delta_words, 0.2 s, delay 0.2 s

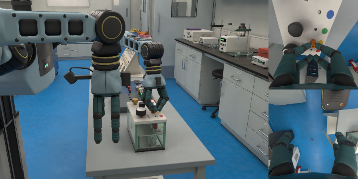R -61 261 532, 0 100 0, -6 0 100, 112, tips 19 -66 131, 19 66 131, -19 66 131, -19 -66 131. L 84 378 900, 7 98 -20, 94 0 34, 7, tips 18 11 130, 19 -12 131, -19 -8 129, -19 7 129. Base. Camera 540, 0 32 95, 100 0 0

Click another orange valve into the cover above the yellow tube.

R right 1 tipaway 0 L left 1 up 3 away 1 tipaway 0 close 7t500496499i500506498m500500500r500499500 B500500500
